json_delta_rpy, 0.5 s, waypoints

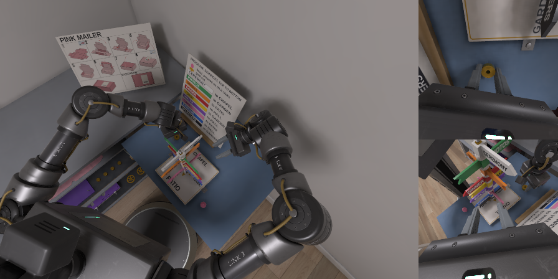R 512 -190 246, -43 56 -71, 79 61 0, 39. L 572 50 23, 0 0 -100, -79 61 0, 28. Base. Camera 264 -250 961, 36 14 -92, 40 -91 2

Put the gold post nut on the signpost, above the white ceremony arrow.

{"right": {"position": {"x": -0.4, "y": 0.0, "z": 0.3}}, "left": {"position": {"x": -45.3, "y": -41.9, "z": 180.0}, "rotation": {"roll": 0.0, "pitch": 0.3, "yaw": -6.2}, "grip": 0.00}}
